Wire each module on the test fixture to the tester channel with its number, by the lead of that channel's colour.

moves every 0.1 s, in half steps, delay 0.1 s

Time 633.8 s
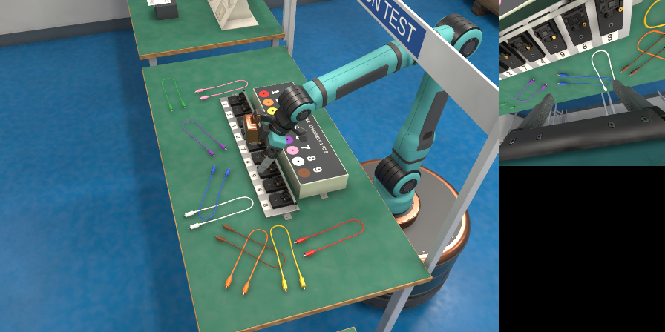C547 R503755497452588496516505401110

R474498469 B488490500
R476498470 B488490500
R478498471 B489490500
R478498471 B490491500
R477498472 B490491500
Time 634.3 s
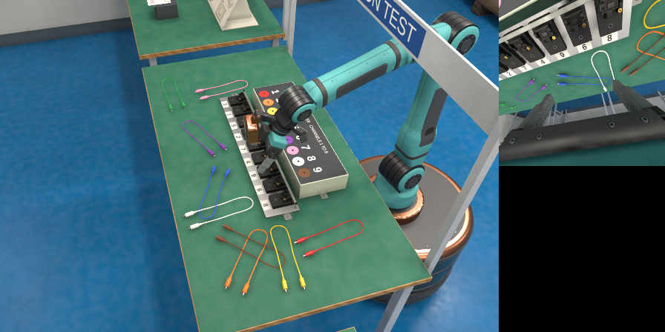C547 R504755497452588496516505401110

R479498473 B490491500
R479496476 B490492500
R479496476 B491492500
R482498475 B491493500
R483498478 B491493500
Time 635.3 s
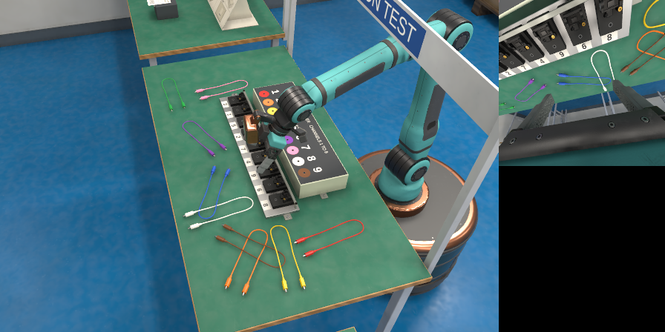C547 R503755497452588496516505401110

R489498487 B495496500
R491498488 B495496500
R492498490 B496496500
R493498491 B496497500
R494498494 B497498499
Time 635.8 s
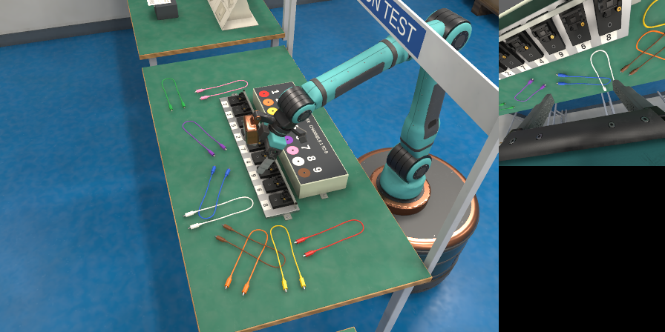C547 R503755497452588496516505401110

R497498494 B497498500
R496496495
B499499500
hold
R500498500
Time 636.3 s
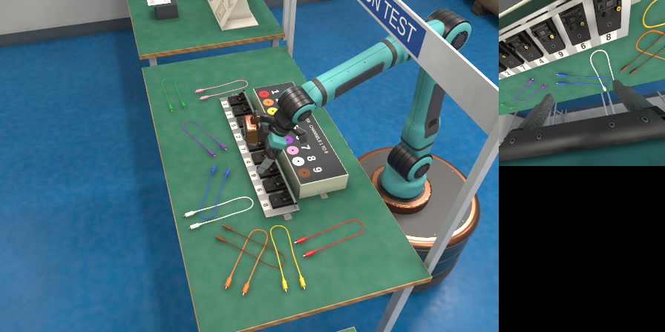C547 R503754496452588496516505401110

hold
hold
R492504493499498502460
R481514482498496503460
R459534459496490507460
R436550439495486509500
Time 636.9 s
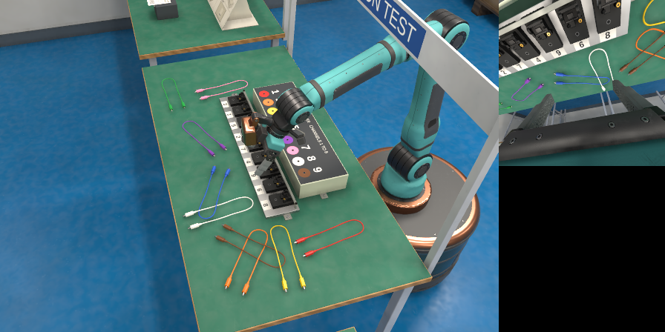C547 R501756495451587495517504402110

R414558421495484509460
R401558409495482509460
R390554403494480506460
R387546400495480504500
R384540401496482502500
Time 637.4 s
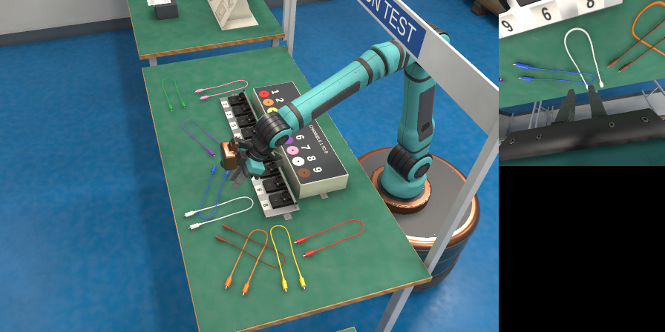C547 R483767478449585487528502404024

R387536405496482502500
R399530415496484502500
R415524428497486501500
R439514450497490501500
R461508468
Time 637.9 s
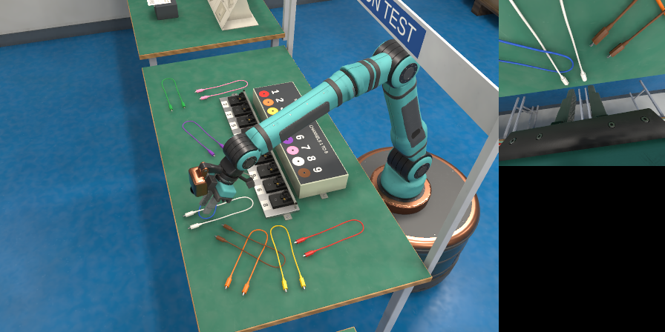C547 R462775460450584480539501408024

R480502483
R489500491
hold
hold
hold
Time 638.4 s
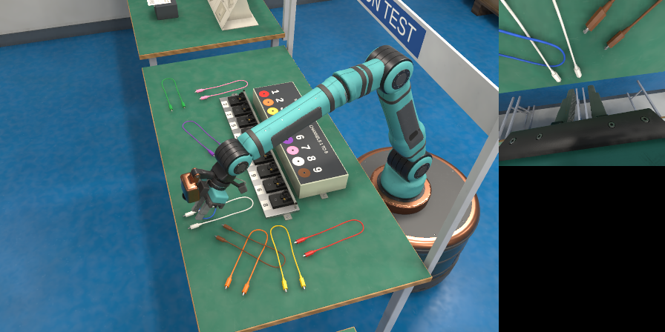C547 R458776457450584478541500409024

hold
hold
hold
hold
R502494504
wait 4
R501498503498498503500
R498502503495500509500
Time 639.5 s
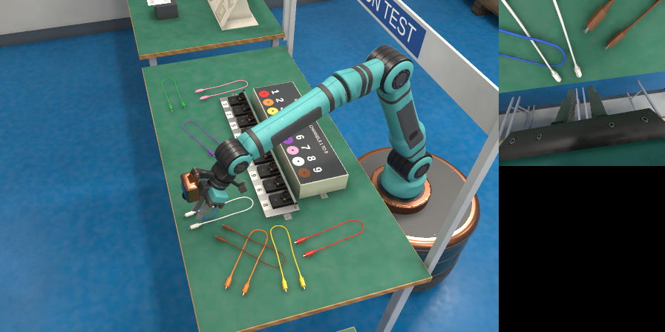C547 R458776457450584478541500409024

R494508503492500518500
R490516501489502526500
R489530503485502533500
R489540503484502535500
R492548502484500530500
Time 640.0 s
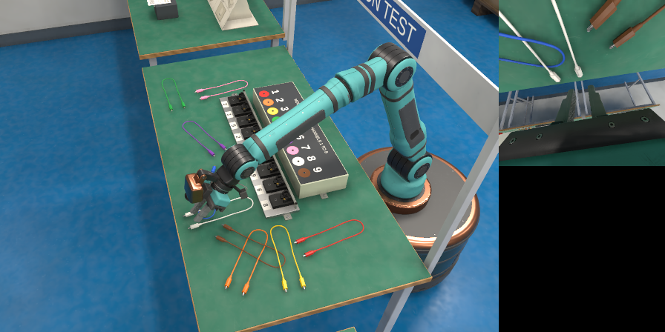C547 R456779457438574473540500408024

R496548500489500522500
R498540499
R500528500
hold
R501504503499500502500
